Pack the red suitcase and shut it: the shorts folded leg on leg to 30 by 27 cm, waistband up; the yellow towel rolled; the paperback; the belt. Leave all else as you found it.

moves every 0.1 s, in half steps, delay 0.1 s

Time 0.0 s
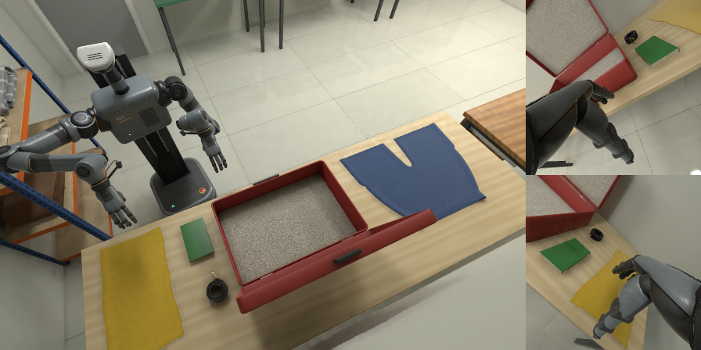C558 R355737359501600500552499414096t517487622i529606624m506607625r482607621e251694397 L432756433500600500448500585096t517513622i529394623m506393625r482393621e416779506

hold
B500500502
B500500508
B500500517
B500500527
R504500502 L503500503 B500500535
B500500543
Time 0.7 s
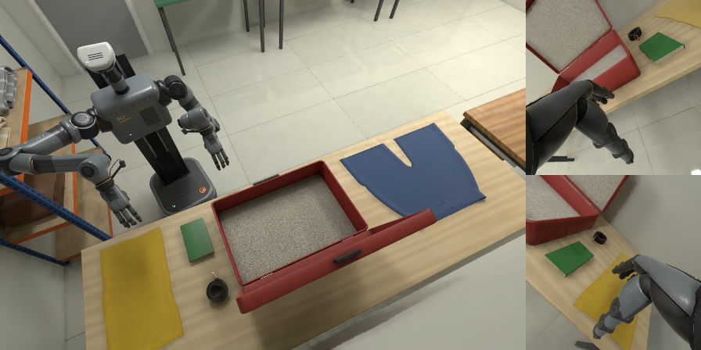C558 R363737360501600500556499417096t517487622i529606624m506607625r482607621e259694392 L435756439500600501443500582096t517513622i529394623m506393625r482393621e415779513

B500500550
B500500556
B500500561
B500500567
R501500501 B500500572
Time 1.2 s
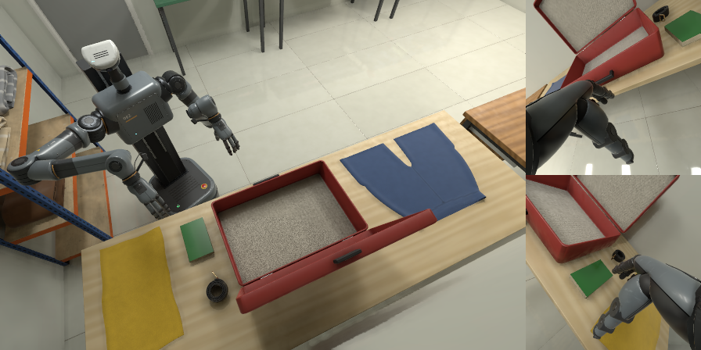C558 R395737373501600500574500432096t517487622i529606624m506607625r482607621e284694380 L447756465500600501426500567096t517513622i529394623m506393625r482393621e411779531

L501500501 B500500577
B500500580
R501498501 L500500503 B500500582
B500500584
B500500585
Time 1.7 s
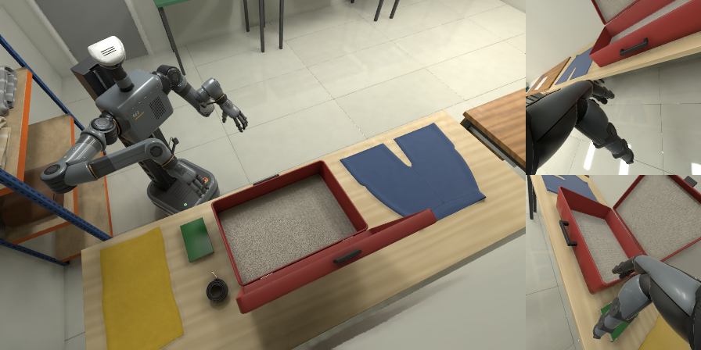C558 R427737395501600501589500454096t517487622i529606624m506607625r482607621e322694372 L453756498500600500411500545096t517513622i529394623m506393625r482393621e399779555

B500500585
B500500583
B500500581
B500500577
B500500574
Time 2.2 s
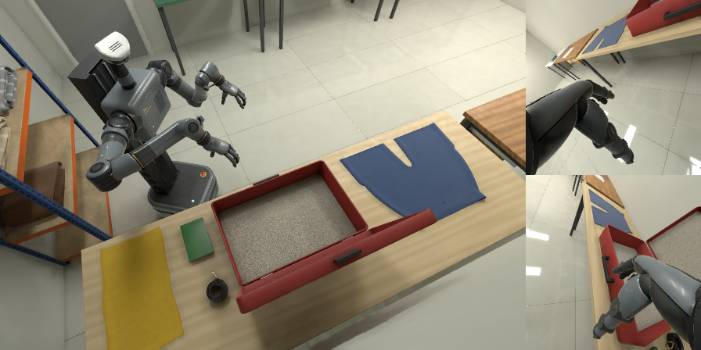C558 R456737434501600501599500486096t517487622i529606623m506607625r482607621e362694377 L447756540500600500401500513096t517513622i529394623m506393625r482393621e380779574

R499500499 B500500569
B500500564
B500500558
L500500497 B500500552
R499500499 B500500544
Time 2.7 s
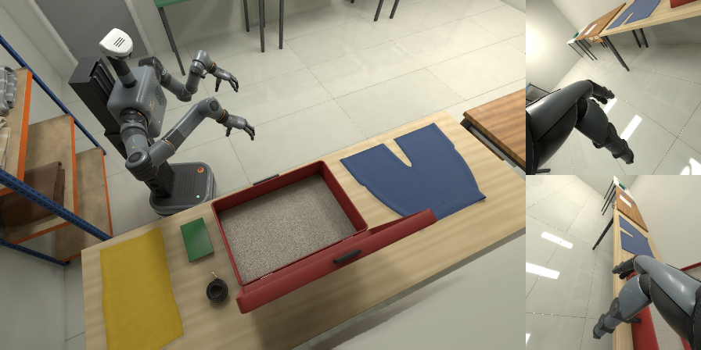C558 R468737463500600501600500507096t517487622i529606623m506607625r482607621e389694388 L436756565500600500400500492096t517513622i529394623m506393625r482393621e361779584

B500500537
B500500529
B500500520
R500500497 L501498499 B500500511
R499500496
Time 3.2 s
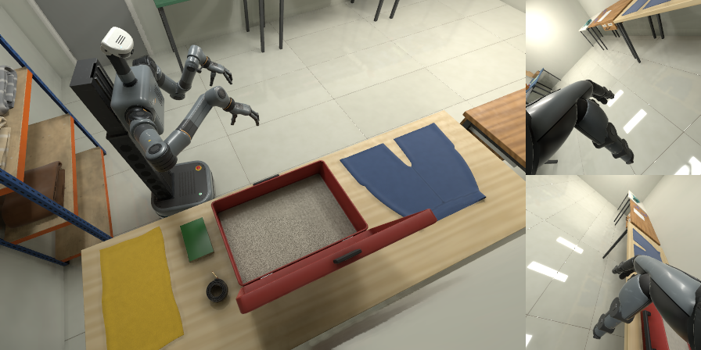C558 R471737480500600501598500519096t517487622i529606624m506607625r482607621e400694395 L428756577500600500402500480096t517513622i529394623m506393625r482393621e353779587

L500500497
hold
hold
hold
B502500499
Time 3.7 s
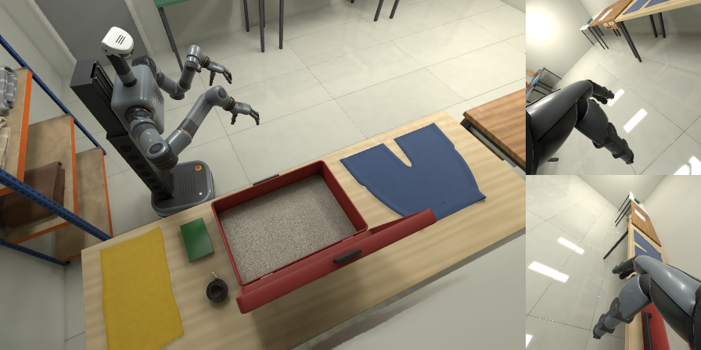C558 R471737480500600501598499519096t517487622i529606624m506607625r482607621e400694395 L428756577500600500402500480096t517513622i529394623m506393625r482393621e353779587

B510500494
B523500486
B537499477
R510506499 B549499470
L509504497 B556498466
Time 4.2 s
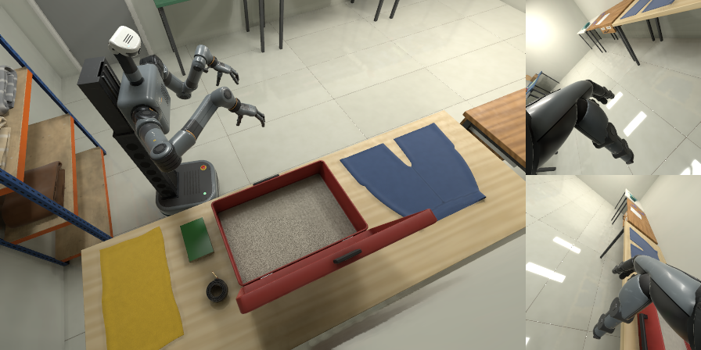C558 R487737472501600501599499512096t517487622i529606624m506607625r482607621e407694393 L451756572500600500401500487096t517513622i529394623m506393625r482393621e373779588

B560498465
B559498465
B554498469
B547499473
B535499480
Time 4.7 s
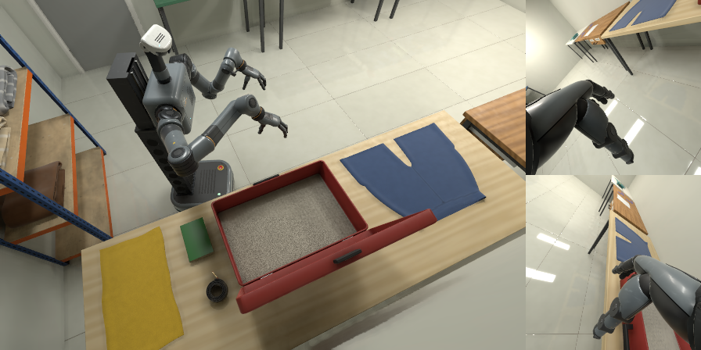C558 R509737458500600501600500501096t517487622i529606623m506607625r482607621e422694388 L485756561499600500400499499096t517513622i529394623m506393625r482393621e413779585

B521500489
L491496503
R491494503 B506500502
B514500503
B524500504
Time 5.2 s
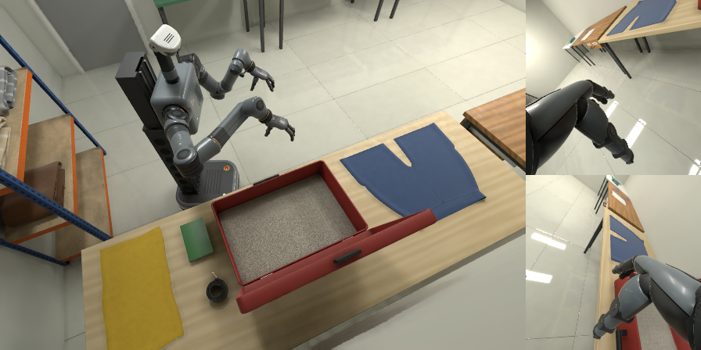C558 R516736456501600501600499499096t517487622i529606623m506607625r482607621e429694387 L493755560500600500400500500096t517513622i529394623m506393625r482393621e422779585

B532500506
B540500508
B548500509
B554500509
B559500510
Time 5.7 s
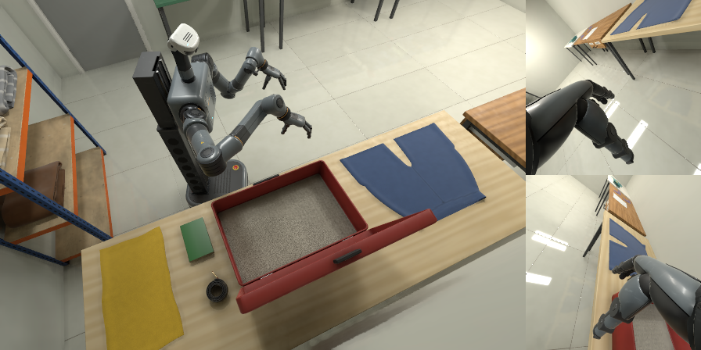C558 R543736460501600501600499502096t517487622i529606623m506607625r482607621e454694388 L517756563500600500400500497096t517513622i529394623m506393625r482393621e443779586

L506502500 B563501512
B567501513
B570501512
B571501510
B570501511
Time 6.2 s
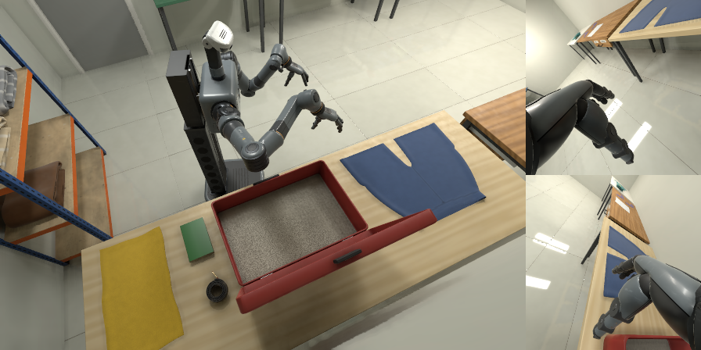C558 R578737467500600501600500506096t517487622i529606623m506607625r482607621e496694392 L548756569500600500400500493096t517513622i529394623m506393625r482393621e475779589

B570501511
B568501511
B565501511
B560500509
B553500508
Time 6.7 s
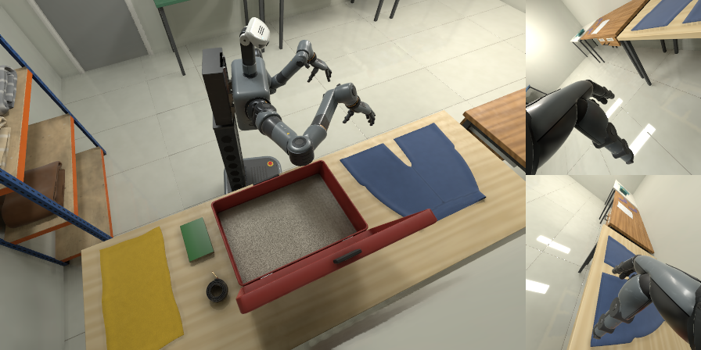C558 R615737476500600501600500510096t517487622i529606623m506607625r482607621e536694398 L582756577499600500401499489096t517513622i529394623m506393625r482393621e508779594

B547500508
B541500508
B533500506
B524500505
B515500503
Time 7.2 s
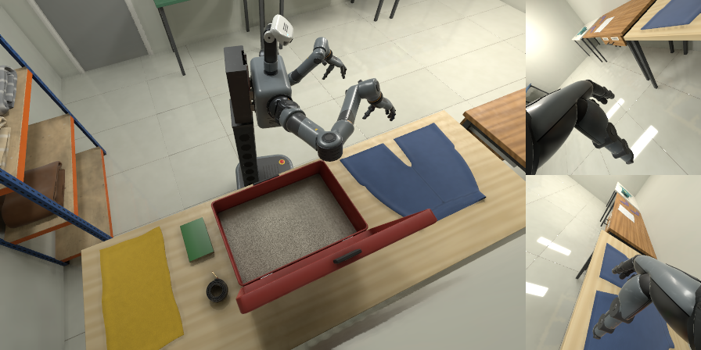C558 R637737481500600501599500512096t517487622i529606623m506607625r482607621e559694401 L600756582499600500401499487096t517513622i529394623m506393625r482393621e526779597

B507500501
hold
hold
hold
hold
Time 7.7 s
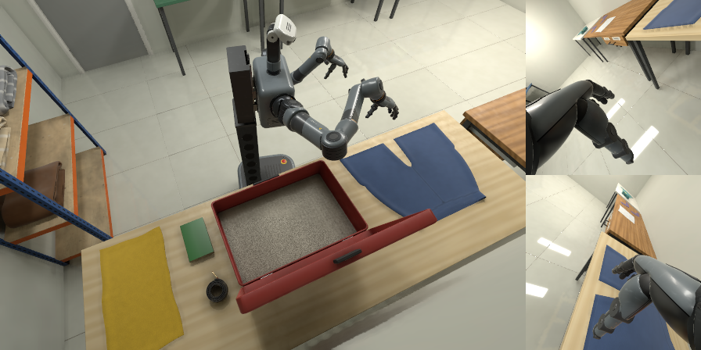C558 R638737482500600501599499513096t517487622i529606623m506607625r482607621e561694402 L601756582500600500401500486096t517513622i529394623m506393625r482393621e527779597

hold
B504500501
B511500504
B521500506
B530500509
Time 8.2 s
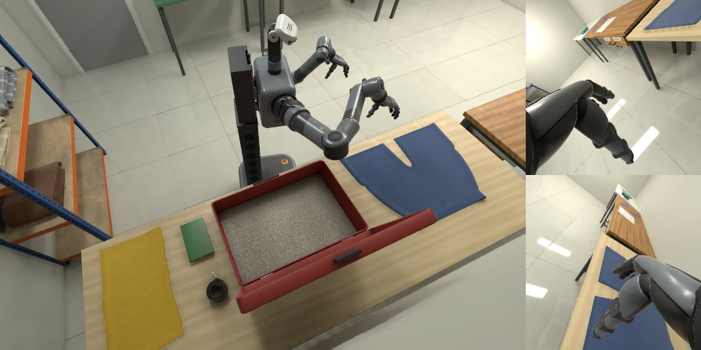C558 R643736484501600501599499514096t517487622i529606623m506607625r482607621e566694403 L606756584500600500401500486096t517513622i529394623m506393625r482393621e531779598

B538500512
B545501515
B552501516
B557501516
B562501517
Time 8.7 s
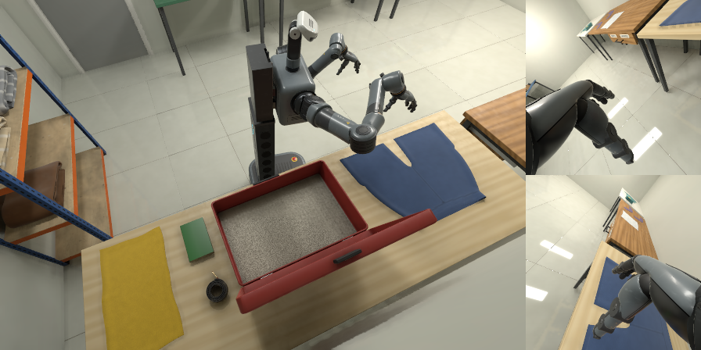C558 R672737497500600501598499519096t517487622i529606623m506607625r482607621e596694411 L629756594500600500402500480096t517513622i529394623m506393625r482393621e552779604

B567501519
B569501519
B570501520
B571502521
L499500501 B570502520
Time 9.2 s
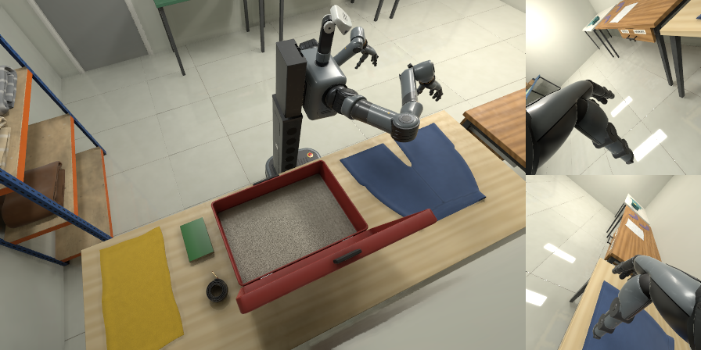C558 R706737514500600501597499526096t517487622i529606623m506607625r482607621e641694425 L656756608500600500404500473096t517513622i529394623m506393625r482393621e581779614

R500500503 B568501518
R500500500 L500500500 B564501516
R497498497 B560501517
B555501516
B549501513
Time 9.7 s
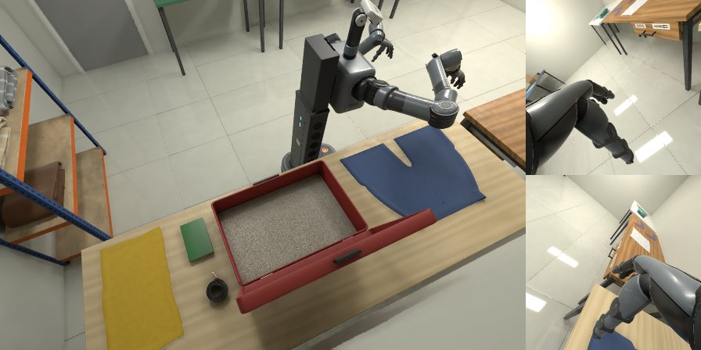C558 R742737535500600501595500533096t517487622i529606623m506607625r482607621e679694440 L686756626499600500406499467096t517513622i529394623m506393625r482393621e608779625

B542501511
B534501509
B525500506
B517500503
hold
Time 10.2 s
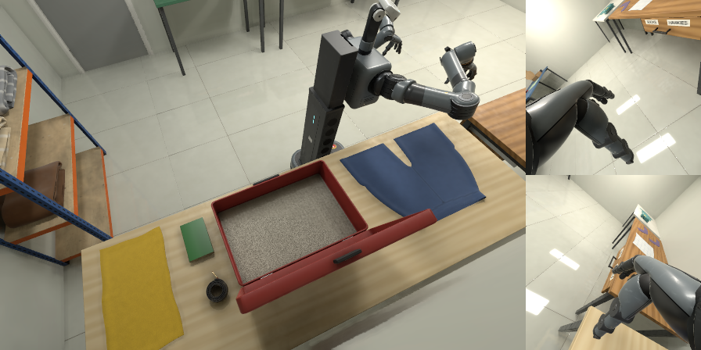C558 R755737544500600501594500535096t517487622i529606623m506607625r482607621e698694448 L697756633499600500407499464096t517513622i529394623m506393625r482393621e621779631

hold
hold
hold
hold
R506502483500506500500r500499500 L509496489500506500500r500501500e504492516
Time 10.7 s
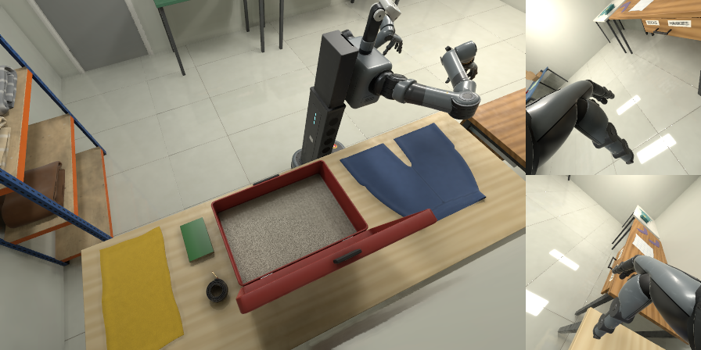C558 R755737544500600501594500535096t517487622i529606623m506607625r482607621e698694449 L697756633500600500407500464096t517513622i529394623m506393625r482393621e621779631

R508500459500512500500t500502501i500498501m500498500r500498500 L515488475500512500500t500498501i500502501m500502500r500502500e512484527
R510498435500518500500t500506502i500497501 L524480461500516500500t500494502i500503501e528478529
R512500420500522500500t500502501i500498501r500498500 L531476448500522500500t500498501i500502501r500502500e538476522
R514502413499526501500t500501500i500499500m500498500 L537476443500524500500t500499500i500501500m500502500r500502500e545478513
R514500413499526501500t500501500i500498500m500497500r500498500 L536478442499524499500t500499500i500502500m500503500r500502500e547482503
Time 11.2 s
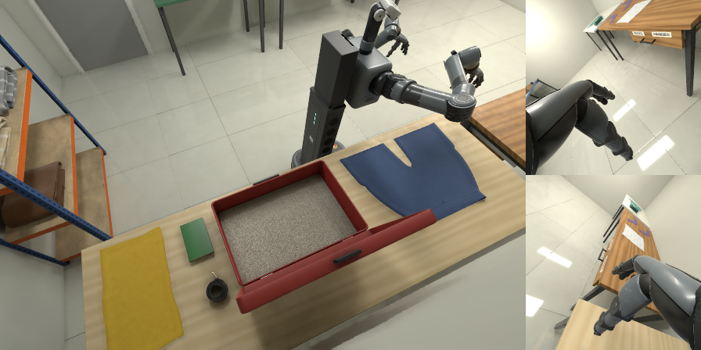C558 R758737527500600501598500518096t517491623i529603625m506605625r482604621e688691441 L703751622499600501402500480096t517509623i529397625m506395625r482396621e629773637

R512500414500526500500t500504501i500497501m500499500r500498500 L533480441499526499500t500496501i500503501m500501500r500502500
R509500414500526500500t500502501m500498500r500498500 L533482441499526499500t500498501m500502500r500502500
R509500414497526500500t500504501i500502499m500499500r500498500 L534484440500524500500t500496501i500498499m500501500r500502500
R508502415497526500500t500509501i500499500m500497500r500497500 L533486439500524500500t500491501i500501500m500503500r500503500e540476501
R508502418499528501500t500502500i500499499m500496500 L533488439499526499500t500498500i500501499m500504500e533466521
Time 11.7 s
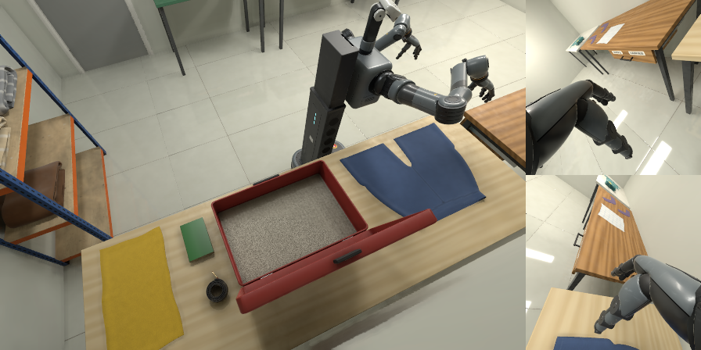C558 R761737501500600501600500491085t517497624i528596627m506601624r483600621e674687435 L713746604499600501400499505085t517503624i528404626m506399624r483400621e641768636

R506502420500526500500t500505501i501500500m500497500r500497500 L531488440499524499500t500495501i500501500m500503500r500503500e529458533
R504500419500526500500t500495499i501505498m500498500 L531490440499524499500t500505499i501495498m500502500e530452535
R502500421499526501500t500498499i500503498m500497500r500497500 L531492437499524499500t500502499i500496498m500503500r500503500e532452528
R501502422497526500500i500503498m500497500 L531494437497524500500i500496498m500503500e534466507
R501502422499526499500t500502499i500503498m500496500r500497500 L531496437497524500500t500498499i500497498m500504500r500503500
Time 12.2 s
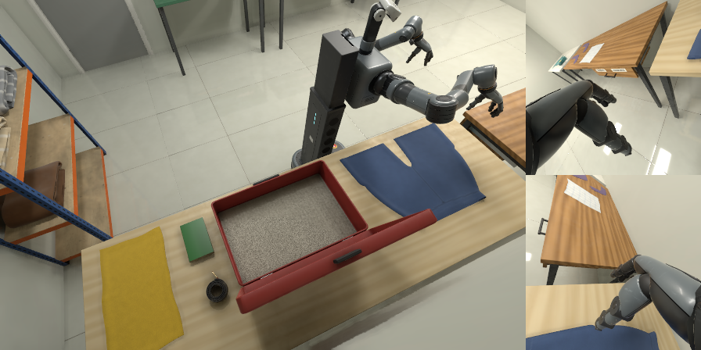C558 R762737482500600500595500470083t517496624i528594627m506597624r483597621e664684434 L721744589499600501403499526083t517504624i528406627m506403624r483403621e651757642

R498502422500526500500i500504498 L531498434499524499500t500497500i500496498
R495502425500524500500t500503500i500504498m500497500r500497500 L530500433499524499500t500497500i500496498m500503500r500503500
R495504425499522501500t500503500i501507498m500499500 L529502431499524499500t500497500i501493498m500501500
R493506426499522501500t500512501i500501500m500496500r500498500 L526502431499524499500t500488501i500498499m500503500r500502500
R493506429500522500500t500502500i500503498m500499500 L525504430499524499500t500498500i500496498m500501500
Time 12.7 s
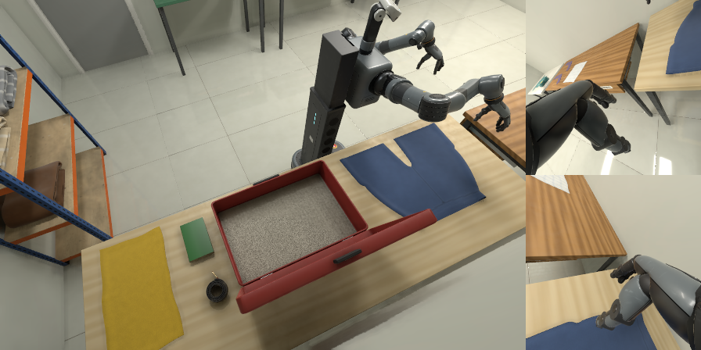C558 R760739459500600500585501448072t517505624i528595627m506592624r483593621e656681433 L730745569500600500413500549071t517495624i528407627m506407624r483407621e661752634

R493506429499522499500t499500500i500497498m500498500r500498500 L522506430500524500500i500502498m500502500r500502500
R492508428499522499500t500503500i501504499m500498500e482500498 L519510427500522500500t500498500i501494499m500502500
R489510428500522500500t500514500i500499500m500496500 L518512423499522499500t500487500i501500500m500504500r500501500
R488512429500522500500t500500499i500503498m500499500r500498500 L518512420499524499500t500500499i500497498m500502500r500502500e528482465
R486512427499522501500t500496499i500494498m500499500r500497500 L515512420499524499500t500503499i500506498m500502500r500503500e530464480
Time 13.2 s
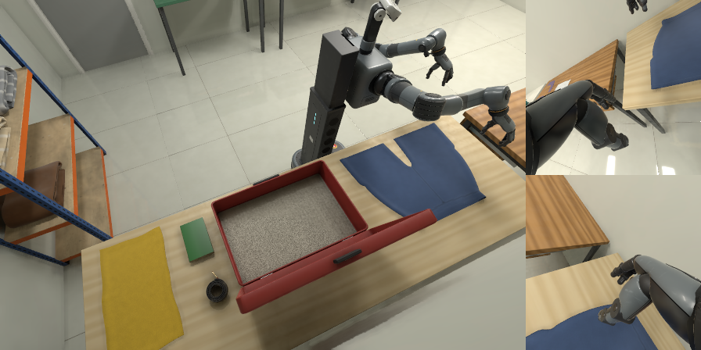C558 R758741441500600500574500433064t517512624i528595626m506589624r483591621e651680434 L735747551499600500424499565065t517489624i528405627m506411624r483409621e669748624

R486512430500522500500i500494498r500498500 L512516420499522499500i500505498e530452488
R485514432500522500500t500505500i500502500m500497500r500498500 L511518418499522499500t500499500i500501500r500502500e531444487
R483514430500522500500t500500501i500497500m500499500 L511520415499524499500t500492501m500503500e533438482
R482516429500522500500t500501500i500495500m500498500r500498500 L511520415499524499500t500499500i500503500m500502500r500502500e532434475
R479516432499522499500t500503500i500496500 L509522414499522499500i500502499e525454457
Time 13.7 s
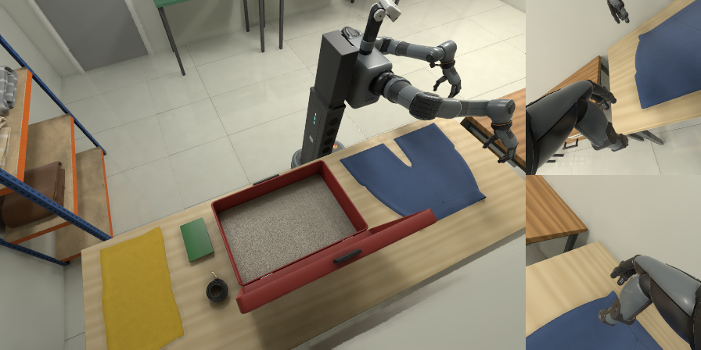C558 R754745422500600501559501419065t517507624i527589625m506588624r484588621e648679434 L738752528500600501441499580063t517490624i528408625m506413624r484412621e678732619

R479516434497522500500t500501500i500499500m500498500r500498500 L508524413497522500500t500502500m500501500r500502500
R478516436499522501500t500502500i500498500m500499500r500498500 L507526411497524500500i500504500
R479518437500522500500t500507500i499493500m500497500r500498500 L505528412499522499500t500495500i500502500m500501500r500502500
R482514449500518500500t500499500i500499500m500499500 L503524428499518499500t500499500i500503500m500501500e507482438
R484510463500512500500t500498500i500499500 L503518448499514499500t500497500i500502500m500502500e507472458
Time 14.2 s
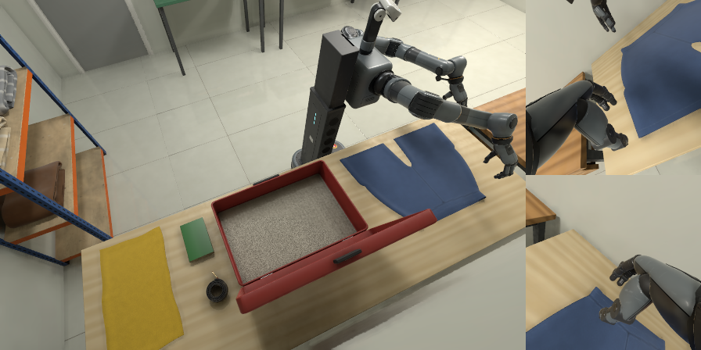C558 R748750404500600500541500409057t517511624i527585625m506585625r484585621e648678434 L740760504499600501459499591060t517490624i527413625m506414625r484415621e681727600

R491504481i500501500 L501508475t500502500i500502500m500501500e503480483
hold
Li500501500
hold
R500502500 L501500499
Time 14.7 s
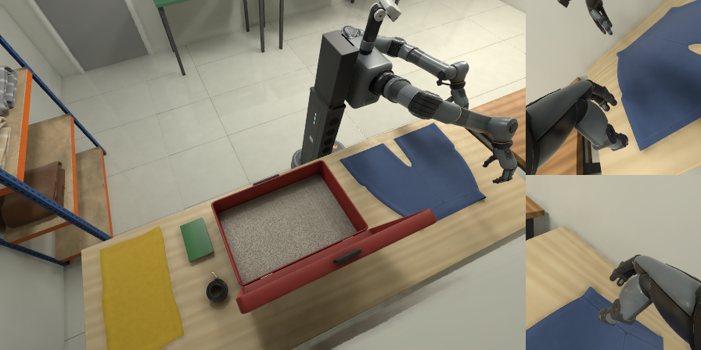C558 R747750403500600500540500408060t517509624i527585625m506585625r484585621e648678434 L740760502500600500461500592060t517491624i527415625m506415625r484415621e682724598

R501516499500502500500 L501510499
R501532499 L499522499e501498501
R504552496 L499538499e503494503
R506566494 L500548497e503492503
R506574492 L500554497e501494501
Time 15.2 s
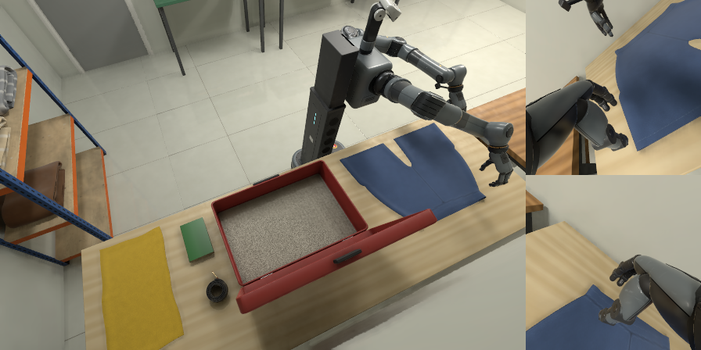C558 R748761402500600500539500408060t517509624i527585625m506585625r484585621e652680434 L740768501500600500461500592060t517492624i527415625m506415625r484415621e682723598

R504576493 L500554497e501496499
R506574494499502499500 L500552497e500496497
R504570493 L499550499e502496493
R504558496 L500542500e500496494
R502542496 L500530500e500498494
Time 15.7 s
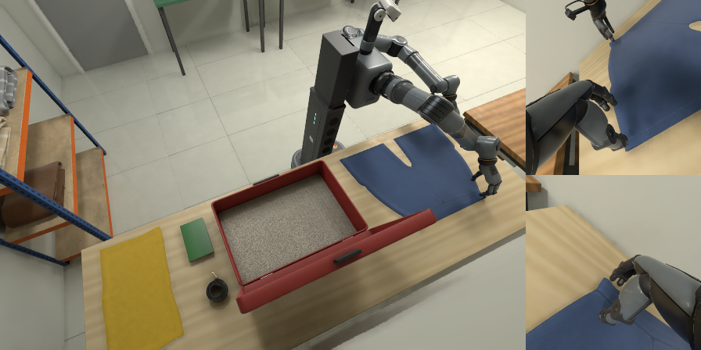C558 R749780400500600500538500408060t517509624i527585625m506585625r484585621e661684433 L740782501500600500461500592060t517492624i527415625m506415625r484415621e682722597

R501522499 L500514500
R500504500 L499504501
R500498503
hold
hold
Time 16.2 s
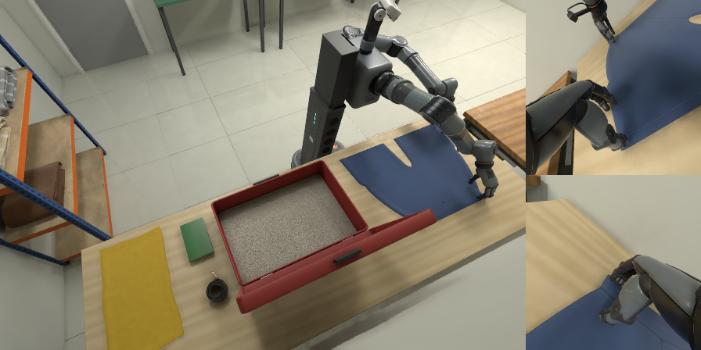C558 R749783400500600499538500408060t517509624i527585625m506585625r484585621e663685433 L740784501500600500461500592060t517492624i527415625m506415625r484415621e682722597

hold
R500504500 L499502499
R500510500 L497508497
R500514500501498499500 L497514497501500499500
R500516500 L497514497
R500514500 L497512497
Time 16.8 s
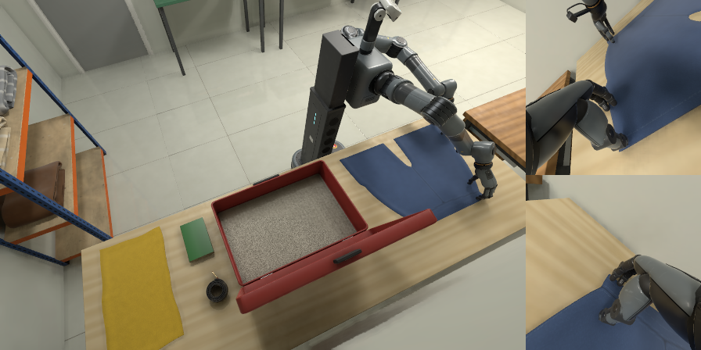C558 R750785400500600500539500408060t517509624i527585625m506585625r484585621e664686433 L739786500500600500461500592060t517492624i527415625m506415625r484415621e682723596

R499510501 L499512499
R499506501 L500510500
R499508501 L499510501
L500512500
hold
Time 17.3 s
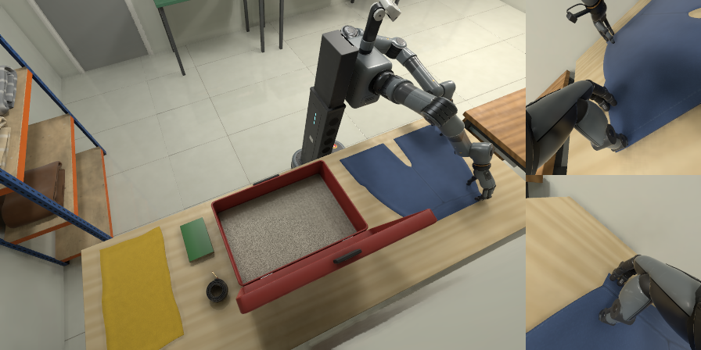C558 R749786400501600500539499408060t517509624i527585625m506586624r484585621e664686433 L739787500501600500461500592060t517492624i527415625m506415624r484415621e682724596

L501510501t500499500
R500508497 L500510500
Rm500499501
R500508500 L500508500
hold
R500510500
hold
hold
Lt501499500
L500510500
Lm500499500
Rt500500499
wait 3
R499508501t500505501i500498500m500499500r500495500 L501510499t501496500i500502500m500501500r500504500
Rt500510501i500495500m500497500r501494500 L503510497t501488500i499507500m500503500r501506500
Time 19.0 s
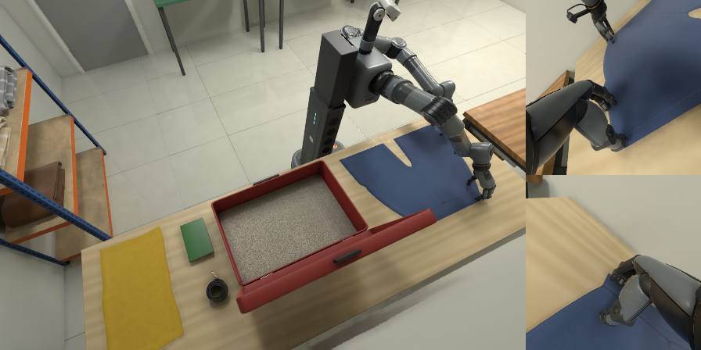C558 R749786400501600499539499408059t517509623i527585625m506585625r484584621e664686433 L739787500501600500461500592060t517491623i527415625m506415624r484416621e681724596

R498510504501500501500t501519498i499490499m500494499 L502508496t501477497i499512499m500506499
R498510504t502529494i499484498m500490498r500497500 L502508496t502466493i498519498m500510499r500504500
R500508506t503531492i499482497m500488498r500496500 L503510497t503469492i498520497m500511498r500505500
R500508506t501518495m500490499r501493500 L504508499t501485496i499515498m500510499r501508500
R498506507500500500500t500505499i500494499m500495500 L504508499t500498500i500507499m500505500r501506500
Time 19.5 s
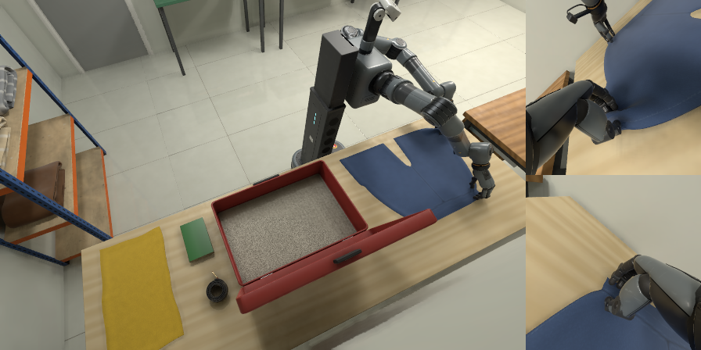C558 R749787401501600499539499408013t519541618i525568623m506574622r485577621e664686433 L739788499501600500461500592011t519457617i525433623m506427623r485423621e681725594

R497506508t499489504i500503501m500501501r500498500 Lt499512505i500497501m500499501r500501500
Rt498479506i501508502m500504502r500501500 L503506500t498521506i501492502m500496502r500498500
R498506504t498478505i501509502m500504502r500502500 L503506497t498522505i501490502m500495502r500497500
R498506504t499486503i501506502m500501502r500499500 L504508496t499516503i501492502m500498501r500501500
R498508504t499490502i500504502r500499500 L504510496t499513502i500495502m500500501r500501500
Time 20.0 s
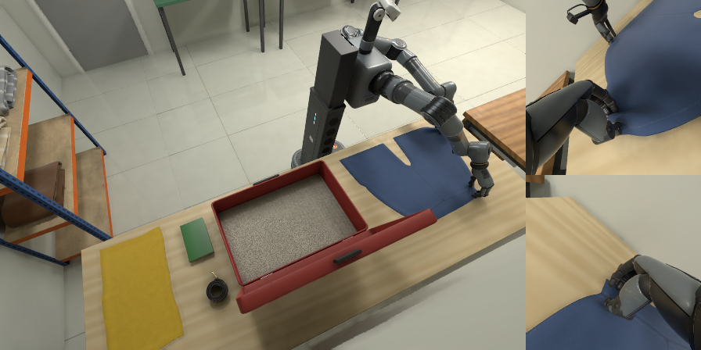C558 R749787402502600498539498408031t517525623i526572624m506574624r485575621e664686433 L740787498501600500461500592031t517475623i526428624m506426625r485425621e681725593

R498510504t500498501i500503501m500501501r500496500 L503510497t500508501i500499501m500503500r500503500
R500510506t500507499i500498500m500499500r500495500 L503512497t500498500m500501500r500504500
R500510506t501517496i499492498m500496499 L503512497t501485498i500506499m500503499r500505500
R500510506t503527492i499485497m500492498r500497500 L503510497t502473493i499512497m500506498
R497510503t503528489i499483495m500490497r500498500 L503510494t504466488i499517495m500509497r500503500
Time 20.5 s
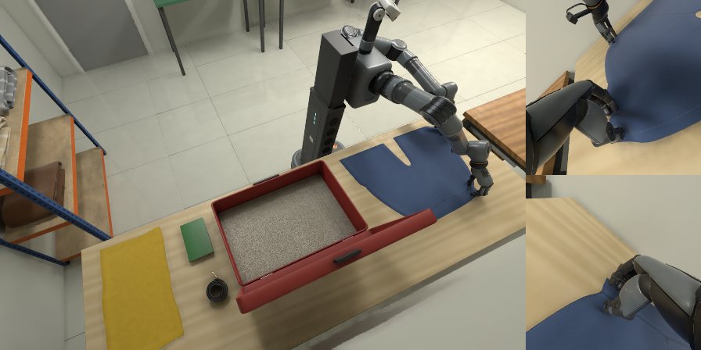C558 R748787403502600498539498408013t518538620i525566623m506570623r485569621e664686433 L740787497500600500461500592019t517467622i525433624m506430624r485431621e681725591

R496508504i499487496m500492498r500497500 L503510494t503474490i499515496m500508498r500503500
R494506506t501511495i499490497m500493499r500496500 L503506497t502485494i499511497m500506499r500504500
R497506506t502508498r500496500 L503508497t502487495m500505499r500504500
R498508504t502510496i499488497m500495500r500496500 Lt502485493i499513496m500506499r500504500
Rr500496500 L503510494t502487494r500504500
